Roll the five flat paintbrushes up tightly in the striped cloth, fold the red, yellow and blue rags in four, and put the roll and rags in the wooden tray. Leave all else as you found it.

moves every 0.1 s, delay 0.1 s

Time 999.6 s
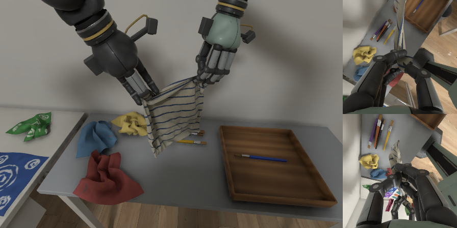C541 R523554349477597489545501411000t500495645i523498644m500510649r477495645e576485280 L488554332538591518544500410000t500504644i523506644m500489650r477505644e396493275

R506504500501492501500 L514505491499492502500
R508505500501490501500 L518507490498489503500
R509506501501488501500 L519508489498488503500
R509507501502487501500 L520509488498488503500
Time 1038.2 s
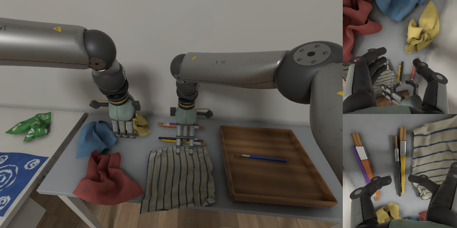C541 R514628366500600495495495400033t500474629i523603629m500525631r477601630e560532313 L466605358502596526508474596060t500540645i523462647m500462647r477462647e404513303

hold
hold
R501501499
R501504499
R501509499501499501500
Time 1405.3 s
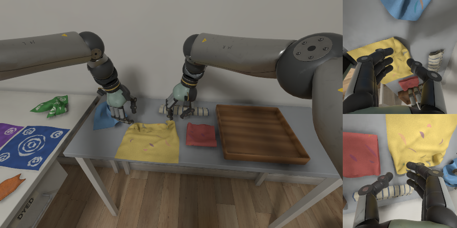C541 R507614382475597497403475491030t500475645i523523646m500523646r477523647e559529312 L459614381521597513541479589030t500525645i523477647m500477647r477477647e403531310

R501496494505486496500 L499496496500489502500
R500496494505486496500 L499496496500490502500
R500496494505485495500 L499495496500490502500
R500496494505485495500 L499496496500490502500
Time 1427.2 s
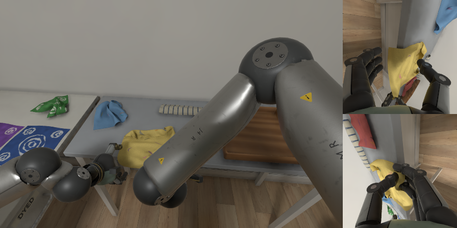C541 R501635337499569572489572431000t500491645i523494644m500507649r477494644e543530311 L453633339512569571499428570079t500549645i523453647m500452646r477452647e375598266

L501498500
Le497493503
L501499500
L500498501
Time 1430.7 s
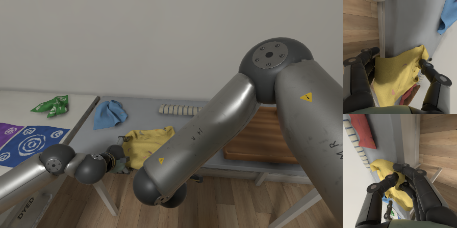C541 R501635337499569572489572431000t500491645i523494644m500507649r477494644e543530311 L456638352511569571499428570087t500553645i523448647m500448646r477449647e379603268

L500481492e501489519
L500482492e498481521
L499485493e497479519
L499489495e498484514
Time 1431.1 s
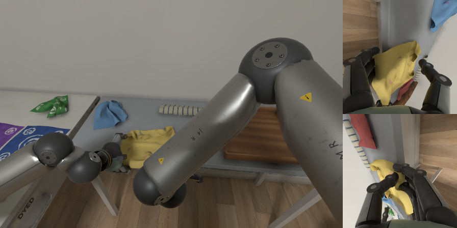C541 R501635337499569572489572431000t500491645i523494644m500507649r477494644e543530311 L456631349512569572499428569087t500553645i523448647m500448646r477449647e379598275

L500493496e499490509
Le500495504
L501498499
hold
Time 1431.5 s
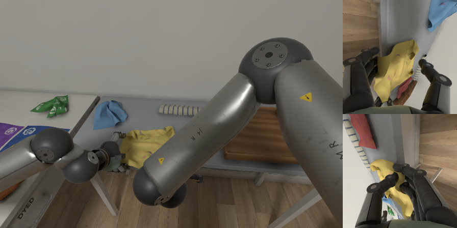C541 R501635337499569572489572431000t500491645i523494644m500507649r477494644e543530311 L456629348511569571499428570087t500553645i523448647m500448646r477449647e379593279

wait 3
L501499498t500496500i500501500m500502500r500501500
L501500497t500492500i500504500m500505500r500505500e497495500
L501501497t500494500m500505500e495492500
L501501497t500497500i500504500m500505500r500505500e496493499
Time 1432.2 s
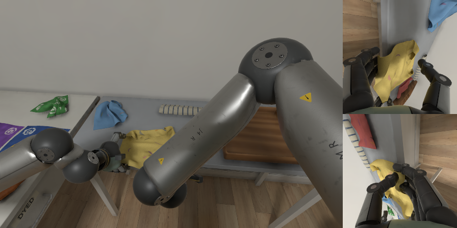C541 R501635337499569572489572431000t500491645i523494644m500507649r477494644e543530311 L456629347511569571499428570082t500550645i523449647m500450646r477450647e378592279

L501501497i500504500m500505500r500505500e497494499
L501501497i500504500m500505500r500505500e497494499
Lt500498500i500505500m500505500r500505500e497495500
L501500497t500497500i500505500m500505500r500505500
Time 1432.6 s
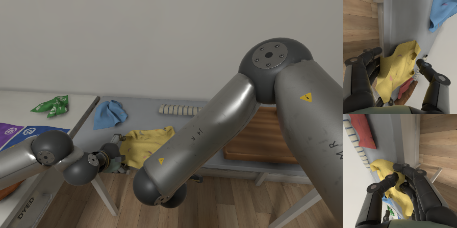C541 R501635337499569572489572431000t500491645i523494644m500507649r477494644e543530311 L456630347511569571499428570074t500548645i523454647m500456646r477456647e377589279

L501501496t500496500i500505500m500505500r500505500
L501501496t500496500i500505500m500505500r500505500
L501501497t500495500i500505500m500505500r500505500
L501501497t500495500i500505500m500505500r500505500
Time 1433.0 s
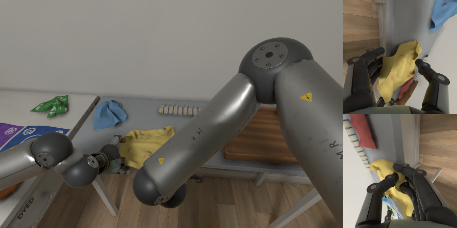C541 R501635337499569572489572431000t500491645i523494644m500507649r477494644e543530311 L456631346511569571499428570065t500544645i523459647m500462646r477462647e376589279

L501501497t500495500i500505500m500505500r500505500
L502501497t500495500i500505500m500505500r500505500
L502501496t500495500i500505500m500505500r500505500
L501501496t500495500i500505500m500505500r500505500
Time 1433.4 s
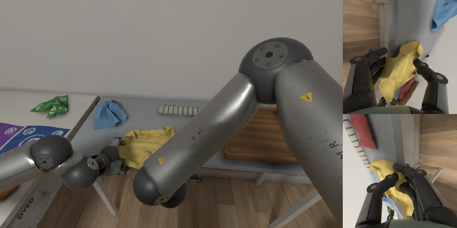C541 R501635337499569572489572431000t500491645i523494644m500507649r477494644e543530311 L456632345511569571499428570054t500539645i523465647m500467647r477467647e376589278

L501500497t500495500i500505500m500505500r500505500
L501500497t500495500i500506500m500505500r500505500
L501501497t500495500i500506500m500505500r500505500
L501501497t500495500i500506500m500505500r500505500
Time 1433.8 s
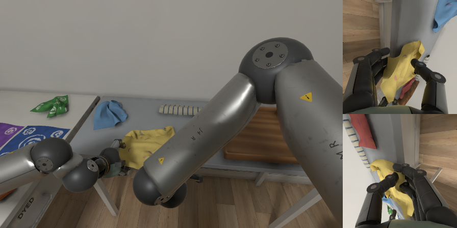C541 R501635337499569572489572431000t500491645i523494644m500507649r477494644e543530311 L456632344511569571499428570043t500534645i523471647m500473647r477473647e375589277

L501501496t500495500i500506500m500505500r500505500
L501501496t500495500i500506500m500505500r500505500
L501501497t500495500i500506500m500505500r500505500
L501501497t500495500i500506500m500505500r500505500
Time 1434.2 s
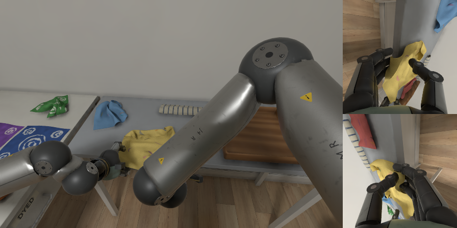C541 R501635337499569572489572431000t500491645i523494644m500507649r477494644e543530311 L456634343511569571499428570032t500529645i523478647m500479647r477479647e374589275

L501501497t500495500i500506500m500505500r500505500
L501501497t500495500i500506500m500505500r500506500
L501501497t500495500i500506500m500505500r500506500e497497498
L501501496t500495500i500506500m500505500r500506500e497497498
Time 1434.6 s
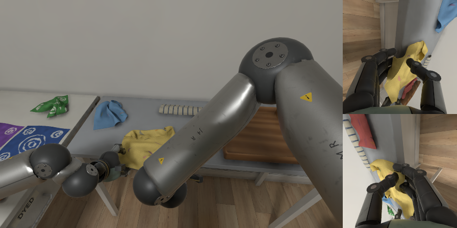C541 R501635337499569572489572431000t500491645i523494644m500507649r477494644e543530311 L456635342511569571499428570021t500523645i523485647m500485647r477485647e374590274

L502501496t500495500i500506500m500505500r500506500e498499497
Lt500495500i500506500m500505500r500506500
L501499498t500495500i500506500m500505500r500506500
Lt500495500i500506499m500505500r500506499
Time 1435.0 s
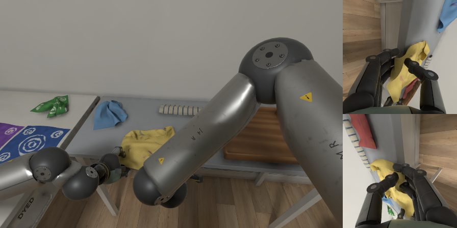C541 R501635337499569572489572431000t500491645i523494644m500507649r477494644e543530311 L456636341511569571499428570010t500518645i523492647m500490647r477492647e373589273

L501499499t500495500i500506499m500505500r500506499
L501499499t500495500m500505500
Lt500495500m500506500r500503500
Lt500495500
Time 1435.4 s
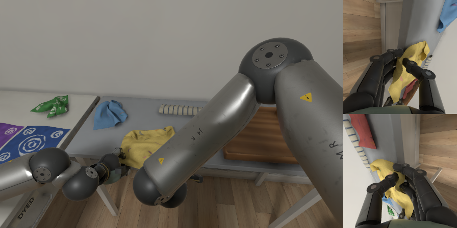C541 R501635337499569572489572431000t500491645i523494644m500507649r477494644e543530311 L456636341511569571499428570000t500513645i523499646m500495647r477499646e373589273

Lt500498499m500502499r500499500
Lt500492497i500503499m500506497r500503499
Lt500488494i500505498m500509496r500505498
Lt500485493i500507497m500511495r500507497
hold
Li500503499
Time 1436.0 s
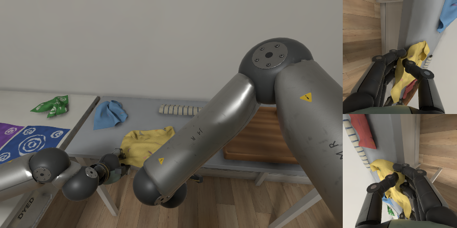C541 R501635337499569572489572431000t500491645i523494644m500507649r477494644e543530311 L456636341511569571499428570000t500511645i523505644m500495648r477504644e373589273

hold
hold
hold
hold
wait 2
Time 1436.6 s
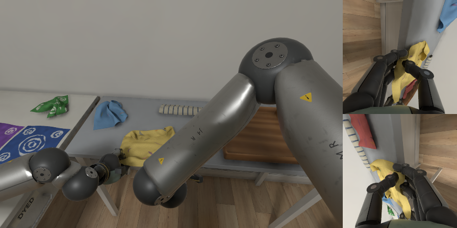C541 R501635337499569572489572431000t500491645i523494644m500507649r477494644e543530311 L456636341511569571499428570000t500510645i523506644m500495648r477506643e373589273

hold
R501495500e499491497 L501495500
R501489501499500500500e500483494 L501489500499500500500
R501483502498500500500e504476492 L501482501e509492524
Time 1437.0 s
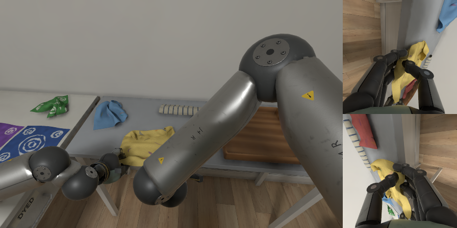C541 R501634337499569572489572431000t500492645i523494644m500507649r477494644e542529310 L456635341511569571499428570000t500510645i523506644m500495648r477506643e373589273

R501479503498500501500e511477493 L501478503498500501500e508480531
R501478504498500500500 L501477504497500501500e505467531
R501478505497500500500 L500477506497500501500e502458525
R502479506 L499479506e502459518
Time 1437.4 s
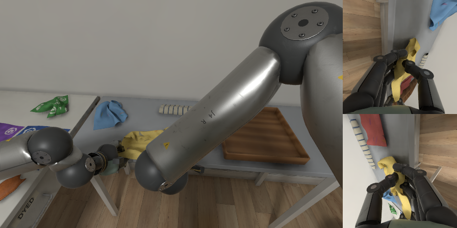C541 R501626339500572570489569429000t500492645i523494644m500507649r477494644e546519307 L456626343512571569499430572000t500510645i523507644m500495648r477506643e376580285

R502478507498500500500 L500478506498500501500e502463514
R502475510497500500500 L501474509497500502500e502463513
R503467515496500500500 L501467515496500502500e506459512
R504464517496500500500 L501463518495500501500e505459508
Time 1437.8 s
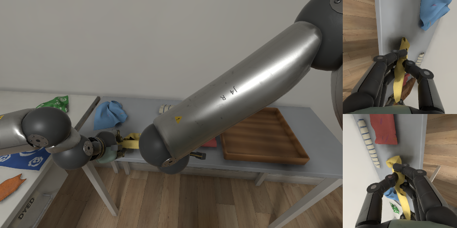C541 R502616344500574567489566426000t500492645i523494644m500507649r477494644e554514306 L456616347511574567500433574000t500510645i523507644m500495648r477506643e377564292

R504463517496499501500 L502462518495501501500e505462505
R503463519496499501500 L502462520496501501500e506468504
R503464523497500500500 L502464523497500501500e507469504
R504469526498500500500 L502468526498500501500e509470504
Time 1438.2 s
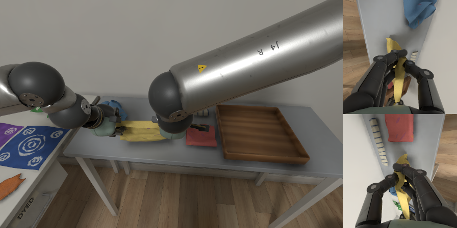C541 R503599352499578562489562422000t500492645i523494644m500507649r477494644e566505301 L456599355511578561501438579000t500510645i523507644m500495648r477506643e379547295

R504470529499500500500 L502469530499500501500e511470504
R505471529499500500500 L503471530499500501500e512471504
R504471529499500500500 L503471530499500500500e514471503
R504472530499500500500 L503472530499500500500e515472503
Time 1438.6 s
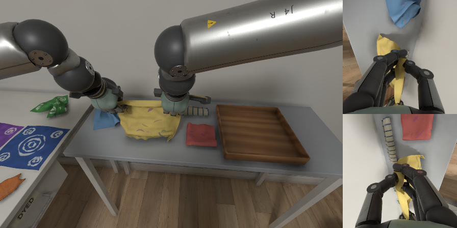C541 R504587365499580560490560420000t500492645i523494644m500507649r477494644e570502299 L457587368510580559502440580000t500510645i523507644m500495648r477506644e384533296

R504474531499500500500 L503473531e518473504
R505480534 L503478534e521478508
R506488537 L503487537e521489513
R505495537 L503494537
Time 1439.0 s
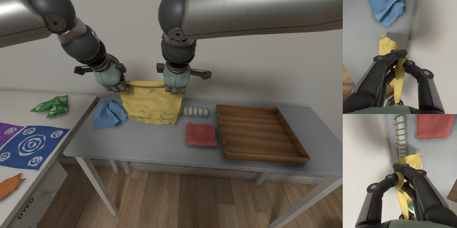C541 R505577380499581559490558419000t500492645i523494644m500507649r477495644e568502298 L458577383510581558502441581000t500510645i523507644m500495648r477506644e391522298

R504498534e489516512 L503498534
R503499524 L503499525
R503499515 L503499515
R503499506 L501499506
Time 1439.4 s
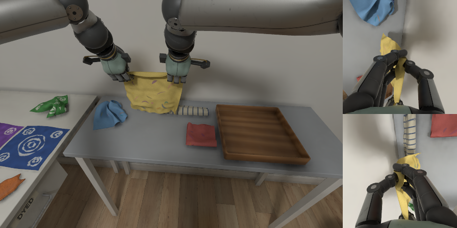C541 R506577393499581559490558419000t500492645i523494644m500507649r477495644e564507301 L459576396510581558502442581000t500510645i523507644m500495648r477506644e398521303

hold
R501498499
R501499499 L501499499
hold
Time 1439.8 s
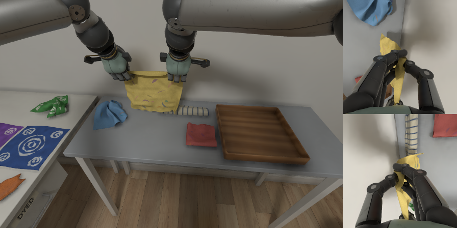C541 R506576394499581559490559420000t500492645i523494644m500507649r477495644e563508302 L459576397510580558502441581000t500510645i523507644m500495648r477506644e399521304

hold
hold
hold
hold
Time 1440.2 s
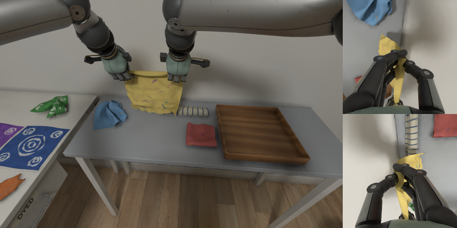C541 R506577394499581559490559420000t500492645i523494644m500507649r477495644e563508302 L459576398510580558502441581000t500510645i523507644m500495648r477506644e399521304

hold
hold
hold
hold
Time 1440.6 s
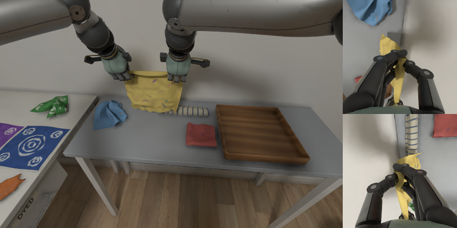C541 R506577394499581559490559420000t500492645i523494644m500507649r477495644e563508302 L459576398510580558502441581000t500510645i523507644m500495648r477506644e399521304

hold
hold
hold
hold
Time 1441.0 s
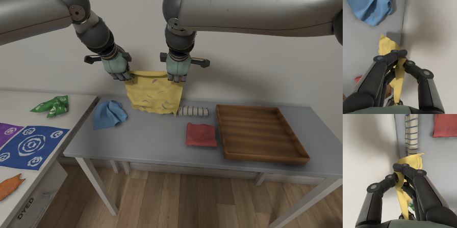C541 R506577394499580559490559420000t500492645i523494644m500507649r477495644e563508302 L459576398510580558502441581000t500510645i523507644m500495648r477506644e399521304

hold
hold
hold
hold
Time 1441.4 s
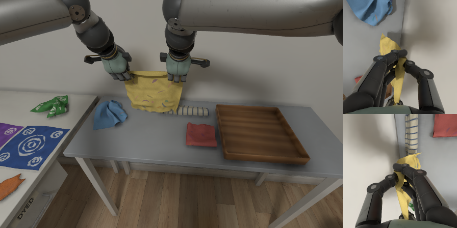C541 R506577394499581559490559420000t500492645i523494644m500507649r477495644e563508302 L459576398510580558502441581000t500510645i523507644m500495648r477506644e399521304

hold
hold
hold
hold
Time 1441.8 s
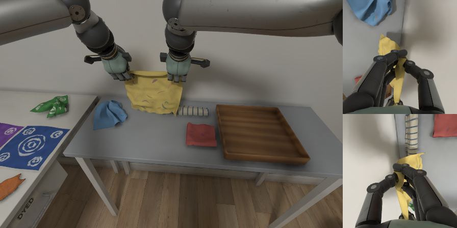C541 R506577394499581559490559420000t500492645i523494644m500507649r477495644e563508302 L459576398510580558502441581000t500510645i523507644m500495648r477506644e399521304

hold
hold
hold
hold
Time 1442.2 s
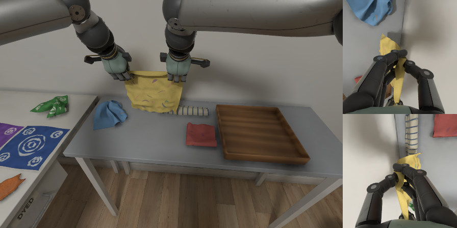C541 R506577394499581559490559420000t500492645i523494644m500507649r477495644e563508302 L459576398510580558502441581000t500510645i523507644m500495648r477506644e399521304

hold
hold
hold
hold
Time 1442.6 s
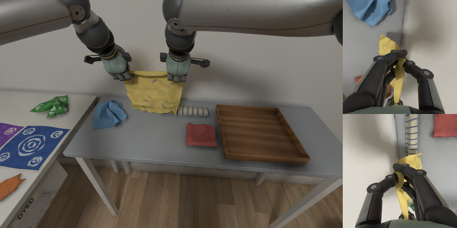C541 R506577394499581559490559420000t500492645i523494644m500507649r477495644e563508302 L459576398510580558502441581000t500510645i523507644m500495648r477506644e399521304

hold
hold
hold
hold
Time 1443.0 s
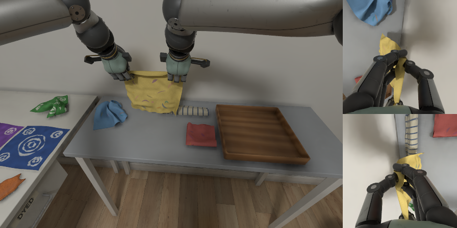C541 R506577394499581559490559420000t500492645i523494644m500507649r477495644e563508302 L459576398510580558502441581000t500510645i523507644m500495648r477506644e399521304

hold
hold
hold
hold
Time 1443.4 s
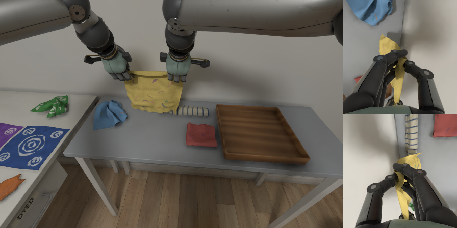C541 R506577394499581559490559420000t500492645i523494644m500507649r477495644e563508302 L459576398510580558502441581000t500510645i523507644m500495648r477506644e399521304

hold
hold
hold
hold
